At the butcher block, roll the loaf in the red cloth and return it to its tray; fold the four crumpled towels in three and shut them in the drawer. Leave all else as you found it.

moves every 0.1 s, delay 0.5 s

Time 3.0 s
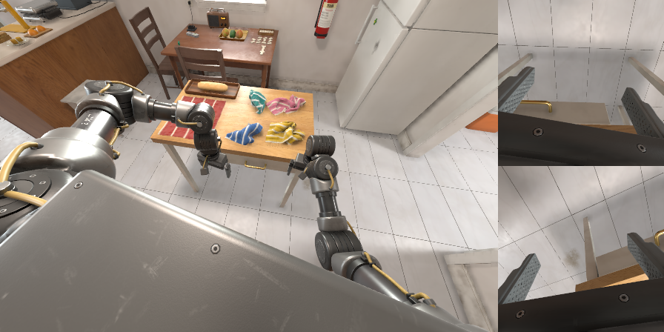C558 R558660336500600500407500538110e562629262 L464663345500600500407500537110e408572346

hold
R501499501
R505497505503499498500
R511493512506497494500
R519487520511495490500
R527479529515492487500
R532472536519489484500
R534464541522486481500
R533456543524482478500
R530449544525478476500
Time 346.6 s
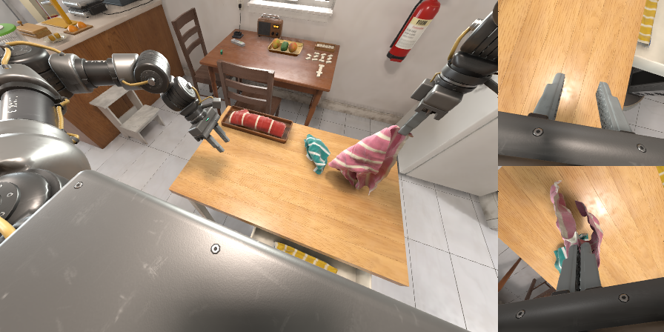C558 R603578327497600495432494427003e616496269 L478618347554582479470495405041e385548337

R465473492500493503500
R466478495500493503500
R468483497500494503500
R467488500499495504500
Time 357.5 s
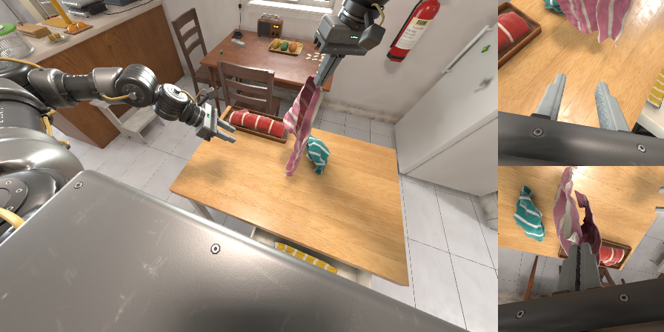C558 R546562353486599508402487482003e581495288 L488608351574566507509500400038e377552330

R507509511500513499500 L512497502502494497500
R505509510500513499500 L514496502502493497500
R505507509500514500500 L515497501502493497500
R504505507500514499500 L516497502501494497500
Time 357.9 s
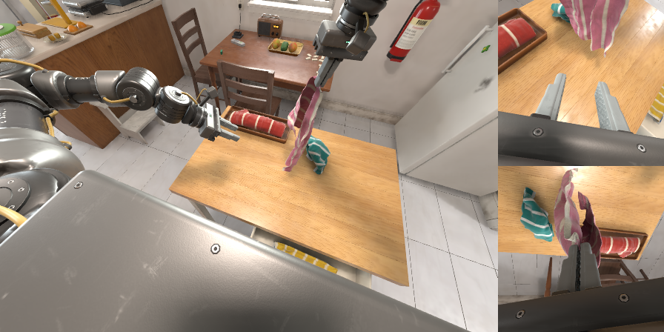C558 R549567359488599510401488502003e578500292 L491607352577563514518500402038e377553330

R504504505500513499500 L517497501501494497500
R502502503500512499500 L517496502501494496500
R501501502500508500500 L518496501502494496500
L519497502502493497500e517504514
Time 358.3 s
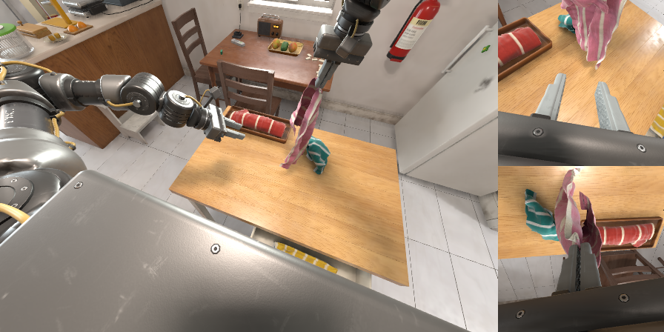C558 R551570363491599512402489517003e576503294 L495606352578559521525501403038e379554332

L521497501502493497500e522503515
L522496501501493497500
L522497501501494497500
L522497501501494496500
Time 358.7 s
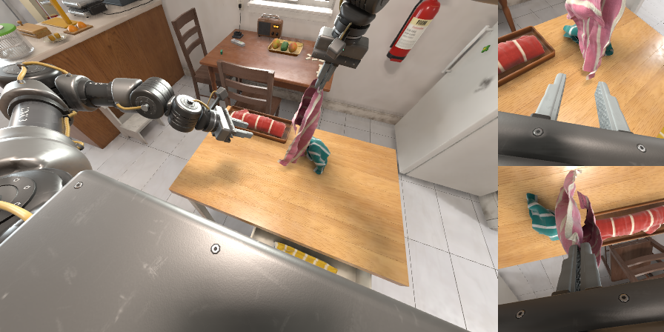C558 R552572365494599513406490533003e574505296 L501605353578556528533501406038e384556336

L522497501502494496500
L523497501502493496500
L524497501502493497500
L525498502501494497500
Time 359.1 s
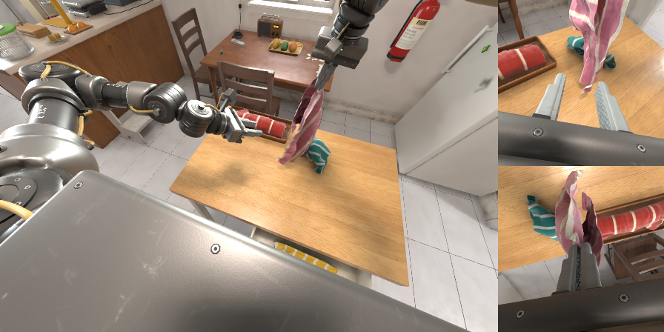C558 R552572365494599513407490536003e573506296 L509604354577552536542502409038e392558341

L525497502501494497500
L523497501501494497500
L515498500501496498500
L506499500501498499500
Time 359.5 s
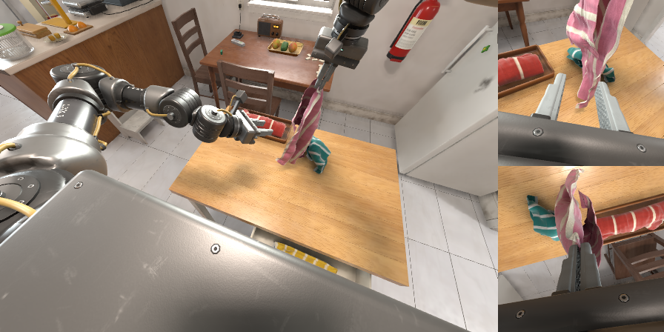C558 R552572365494599513407490536003e574506296 L518602354577547544549501413038e402562346

L500500500
hold
hold
hold
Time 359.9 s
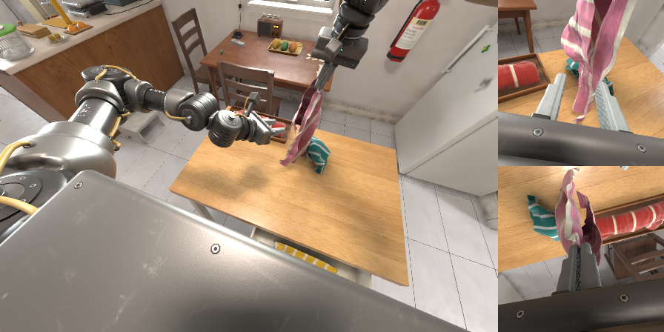C558 R552572365494599513407490536003e573506296 L528601355574543551557500418038e416565350

hold
hold
hold
hold
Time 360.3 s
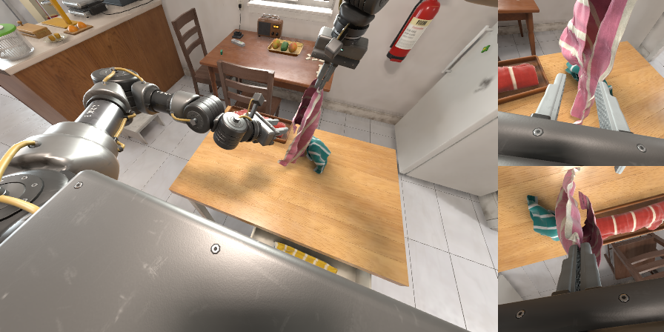C558 R552572365494599513407490536003e574506296 L528601355574542552558500418038e416566350

hold
hold
hold
hold
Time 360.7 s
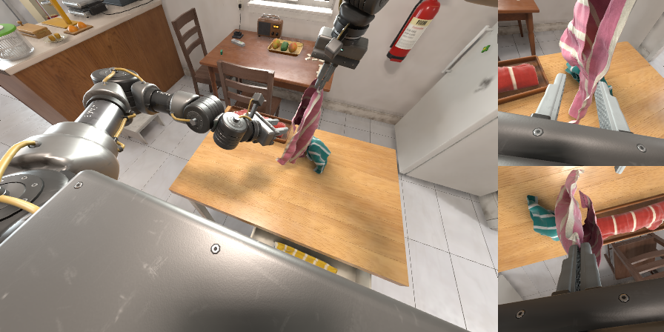C558 R552572365494599513407490536003e573506296 L528601355574542552558500418038e416566350

hold
hold
hold
hold
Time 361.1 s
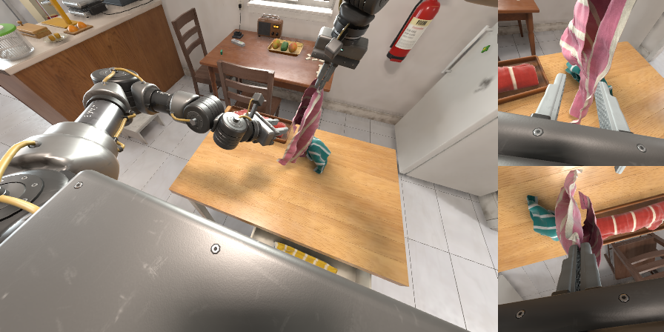C558 R552572365494599513407490536003e573506296 L528601355574542552558500418038e416566350

hold
hold
hold
hold
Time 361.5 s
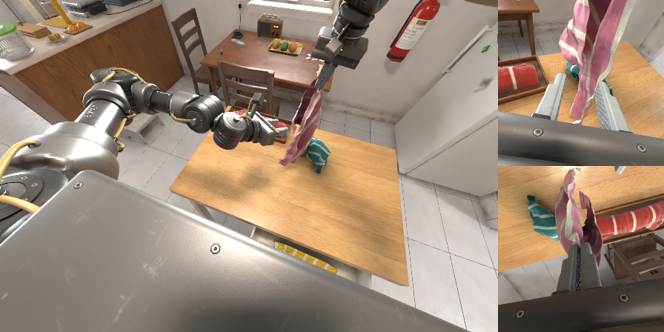C558 R552572365494599513407490536003e573506296 L528601355574542552558500418038e416566350

hold
L505504502
L511508504
L514511505e511510501
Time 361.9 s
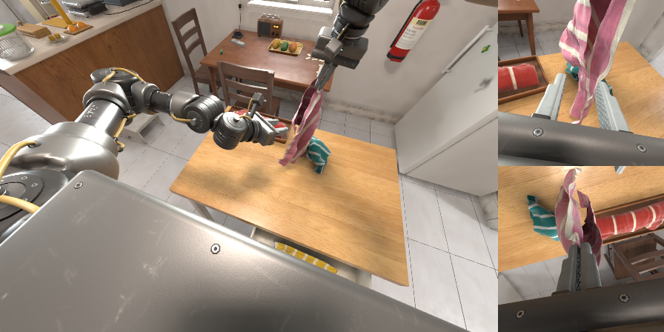C558 R552572365494599513407490536003e573506296 L528601355574542552558500418038e416566350

L513510505
L511509505
L510508504
L509507504
L508506503
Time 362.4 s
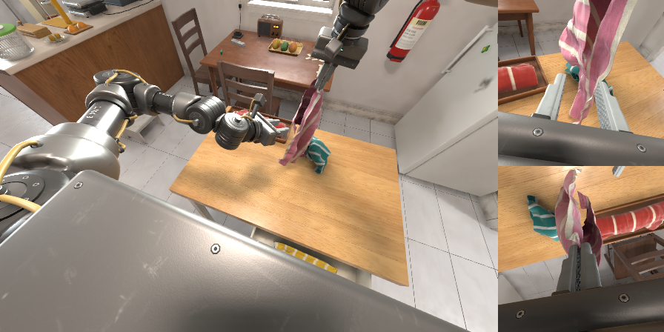C558 R552572365494599513407490536003e574506296 L530603356574542552558500418038e417568350

L507505503
L506504502
L504503501
hold
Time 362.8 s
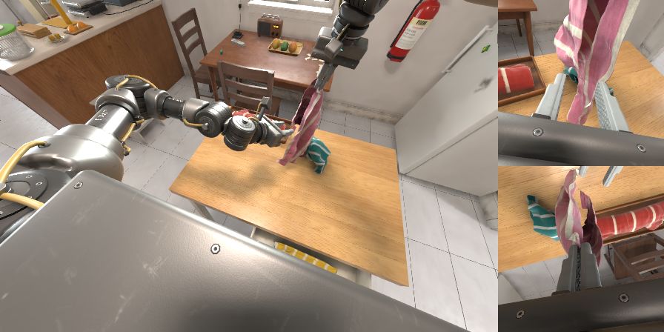C558 R552572365494599513407490536003e573506296 L535607358574542552558500418038e421571350

L501501500
hold
hold
hold
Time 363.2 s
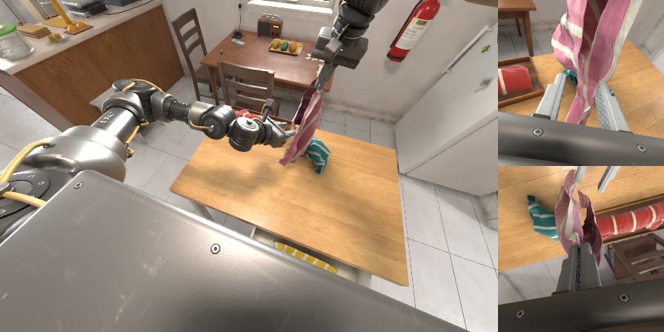C558 R552572365494599513407490536003e573506296 L538609359574542552558500418038e423574350

hold
L500499501500500500497
L501500502500500500496
L501500503
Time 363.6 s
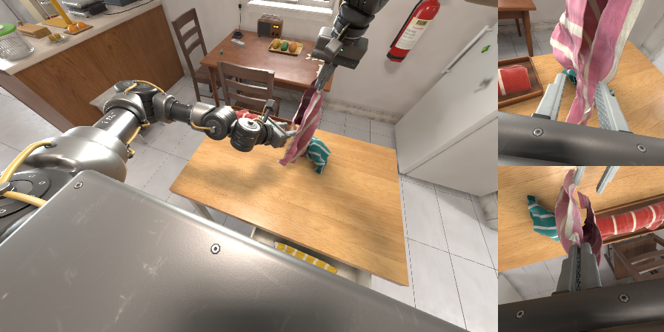C558 R552572365494599513407490536003e573506296 L538609359574542552558500418038e424574350

L502501503
L502501504
L503502504
L505503504
L506504504
L507504504
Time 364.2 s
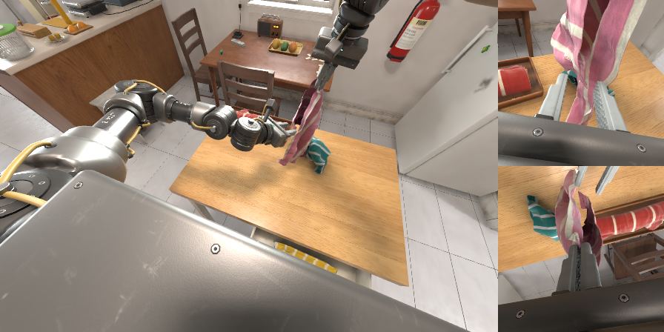C558 R552572365494599513407490536003e573506296 L539609360574542552558500418034e424574350

L507504505
L507503504
L506503504
L505503502
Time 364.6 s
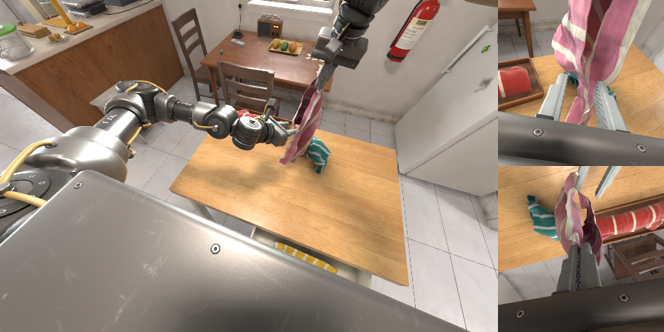C558 R552572365494599513407490536003e573506296 L540610361574542552558500418034e425574350

L504502501
L502501501
hold
hold
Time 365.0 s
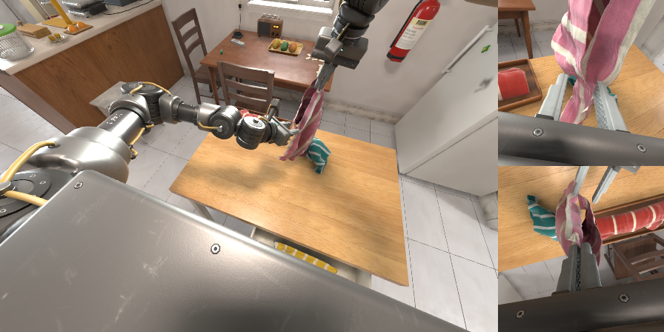C558 R552572365494599513407490536003e573506296 L542612363574542552558500418034e427576350

hold
hold
hold
hold
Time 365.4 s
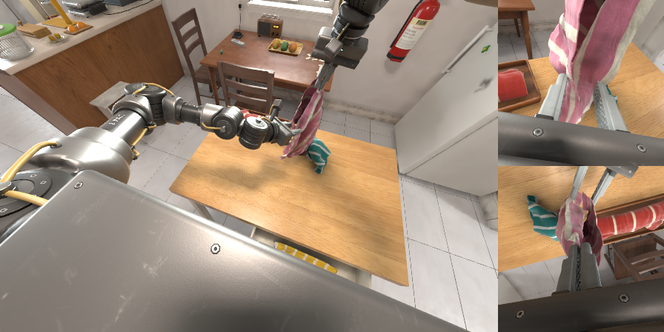C558 R552572365494599513407490536003e573506296 L544613364574542552558500418034e428576351

hold
hold
hold
hold
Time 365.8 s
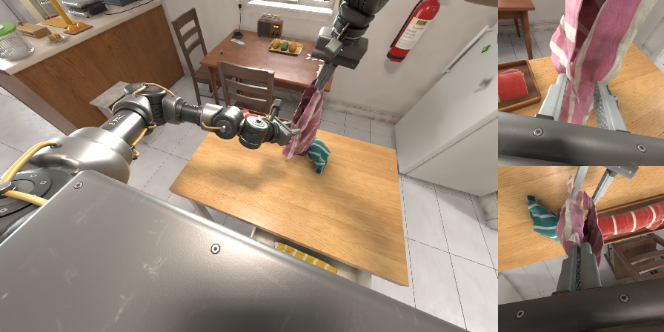C558 R552572365494599513407490536003e573506296 L544613364574542552558500418034e428576351

hold
hold
hold
hold
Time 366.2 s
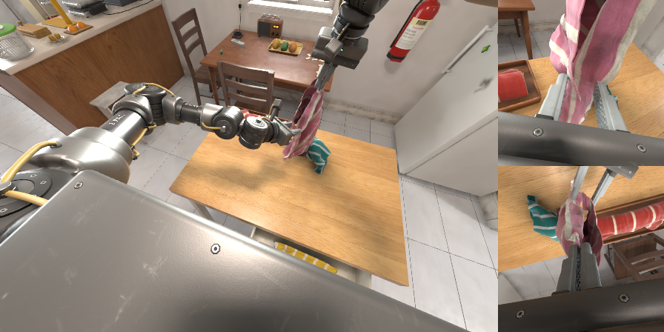C558 R552572365494599513407490536003e573506296 L544613364574542552558500418034e428576351

hold
hold
hold
hold
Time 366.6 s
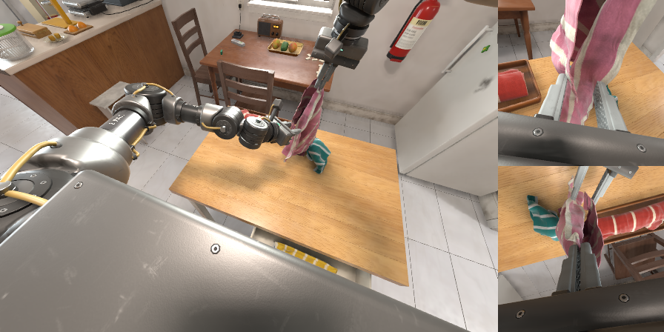C558 R552572365494599513407490536003e573506296 L544613364574542552558500418034e428576351

L500500499500500500466
hold
hold
hold
hold
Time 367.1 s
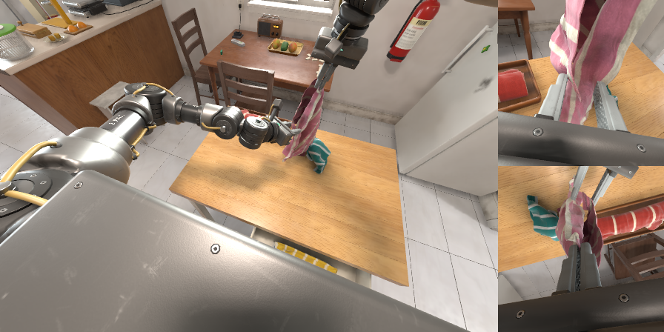C558 R552572365494599513407490536003e573506296 L544613364574542552558500418034e428576351

hold
hold
hold
hold
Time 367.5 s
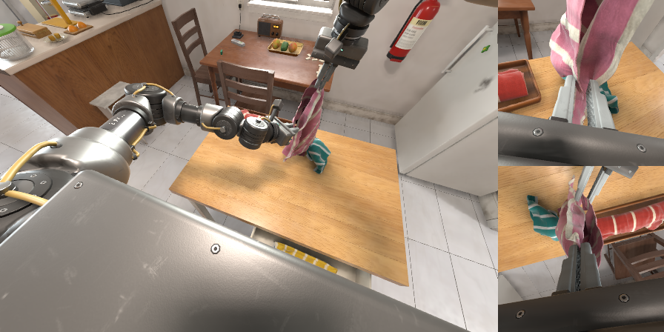C558 R552572365494599513407490536003e573506296 L544613364574542552558500418002e428576351

hold
hold
hold
hold
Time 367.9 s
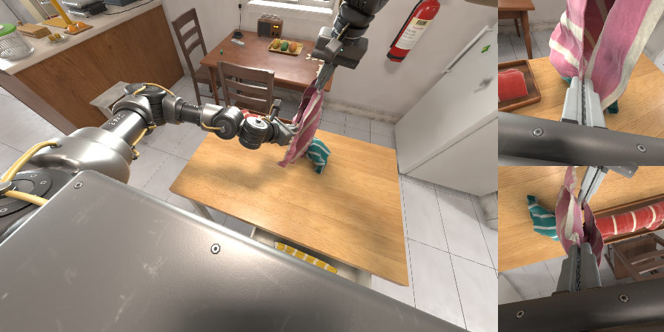C558 R552572365494599513407490536003e573506296 L544613364574542552558500418002e428576350

hold
hold
hold
hold
